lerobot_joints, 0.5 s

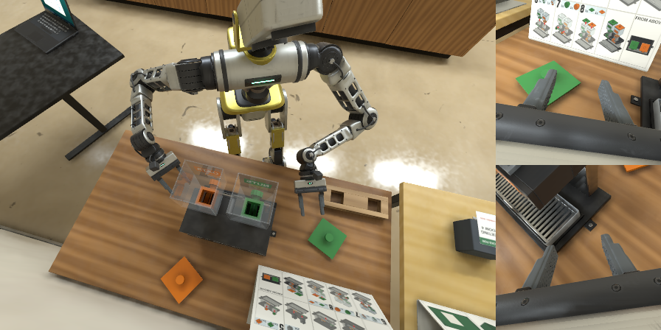R joints -49 44 43 132 79 -57 -28, 321 -353 119, 61 35 -71, 50 -87 0, 62. L joints 33 41 -69 117 -25 -65 73, 503 126 107, 95 -7 -31, -12 -98 -14, 59. Torso joints 367. Base. Camera 619 -130 933, -38 6 -92, 16 99 -1
{"right_j1.pos": -49.0, "right_j2.pos": 44.5, "right_j3.pos": 43.2, "right_j4.pos": 132.0, "right_j5.pos": 79.1, "right_j6.pos": -57.2, "right_j7.pos": -28.4, "right_grip.pos": 57, "left_j1.pos": 33.1, "left_j2.pos": 40.8, "left_j3.pos": -69.3, "left_j4.pos": 117.1, "left_j5.pos": -24.9, "left_j6.pos": -65.4, "left_j7.pos": 72.7, "left_grip.pos": 54, "t1.pos": 367.1, "forward.pos": 0.0, "left.pos": 0.0, "turn_left.pos": 0.0}

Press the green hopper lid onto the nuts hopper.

{"right_j1.pos": -49.0, "right_j2.pos": 44.4, "right_j3.pos": 43.2, "right_j4.pos": 132.0, "right_j5.pos": 79.2, "right_j6.pos": -57.2, "right_j7.pos": -28.4, "right_grip.pos": 57, "left_j1.pos": 38.4, "left_j2.pos": 39.8, "left_j3.pos": -61.2, "left_j4.pos": 108.6, "left_j5.pos": 3.7, "left_j6.pos": -70.9, "left_j7.pos": 69.8, "left_grip.pos": 54, "t1.pos": 366.7, "forward.pos": 0.1, "left.pos": 0.0, "turn_left.pos": 0.0}
